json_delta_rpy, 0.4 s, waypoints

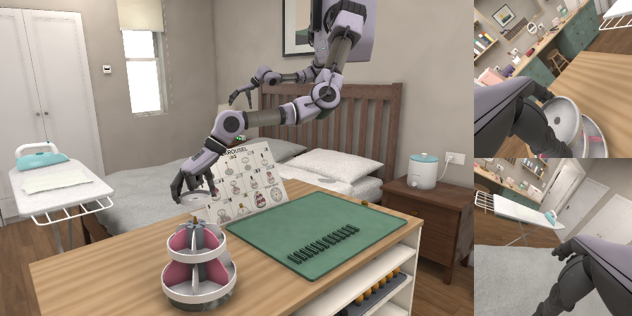R 439 -411 404, 19 2 -98, 98 -7 19, 96, tips 15 -12 123, 26 105 124, 5 106 125, -16 106 122, -40 102 103. L 540 591 265, 0 0 -100, -93 -38 0, 87, tips 14 2 125, 25 -101 126, 5 -98 125, -12 -43 56, -28 -40 50. Base. Camera 376 1442 603, 5 -96 -26, -100 -4 -4

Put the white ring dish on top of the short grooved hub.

{"right": {"position": {"x": -0.6, "y": -0.5, "z": -0.1}, "rotation": {"roll": 0.0, "pitch": 0.6, "yaw": 0.4}, "thumb": {"thumb_x": 0.0, "thumb_y": 0.1, "thumb_z": 0.0}}, "left": {"position": {"x": -0.9, "y": -0.7, "z": -0.5}, "rotation": {"roll": -0.2, "pitch": 0.0, "yaw": -0.6}, "grip": 0.75, "thumb": {"thumb_x": 1.0, "thumb_y": -15.1, "thumb_z": 1.6}, "index": {"index_x": 0.0, "index_y": 3.0, "index_z": 1.0}, "middle": {"middle_x": 0.0, "middle_y": 5.1, "middle_z": 0.2}, "ring": {"ring_x": 0.2, "ring_y": 0.8, "ring_z": 0.4}, "little": {"little_x": 0.3, "little_y": 0.3, "little_z": 0.2}}, "base": {"forward": 21.4, "left": 48.3, "turn_left": 2.5}}
